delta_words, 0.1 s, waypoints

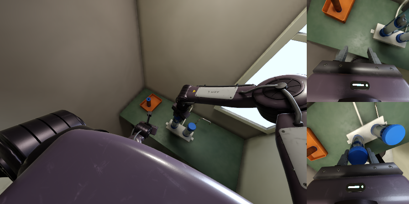R 171 655 318, 1 100 0, 58 -1 -82, 53. L -14 676 264, 19 87 46, 93 -1 -37, 61. Base. Camera 850, 0 82 57, 100 0 0

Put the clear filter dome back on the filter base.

R left 1 down 11 tipaway 0 close 10 L right 0 cw 1 B500500500
